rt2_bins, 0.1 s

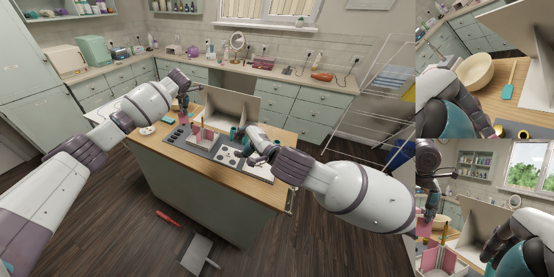R 570 -123 203, 43 37 -83, 90 -7 43, 50, tips 22 23 153, 30 93 155, 6 94 154. L 887 137 160, -1 -1 -100, -96 -28 1, 0, tips 22 -47 153, 30 -67 155, 6 -68 154. Base. Head 0 43. Camera 132 0 648, 73 0 -68, 0 -100 0

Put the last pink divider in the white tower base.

0 128 128 128 128 128 128 146 128 128 128 128 128 128 128 128 128 130 120 131 128 128 142 255 128 128 128 128 128 128 128 128 128 128 128 128 128 128
